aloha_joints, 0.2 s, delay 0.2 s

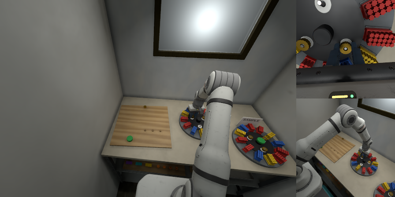R joints 14 53 89 0 38 157, 645 -146 57, 1 0 -100, -15 99 0, 24. Torso joints 589. Base. Camera 7 158 807, 73 7 -67, 10 -99 0
[0.244, 0.930, 1.548, -0.004, 0.657, 2.746, 0.22, 0.589, 0.000, 0.000, 0.000]

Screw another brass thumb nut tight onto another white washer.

[0.244, 0.932, 1.547, -0.005, 0.655, 2.843, 0.31, 0.589, 0.000, 0.000, 0.000]
